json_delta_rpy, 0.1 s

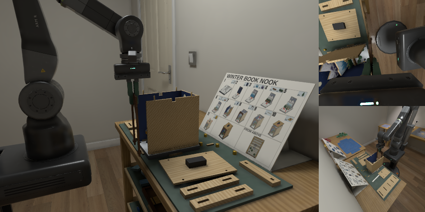R 331 -75 219, 0 -1 -100, -99 13 0, 5. Base. Camera 143 -770 377, 36 90 -24, 92 -38 -3

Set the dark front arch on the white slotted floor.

{"arm": {"position": {"x": 5.2, "y": 10.5, "z": -0.8}, "grip": 0.00}}
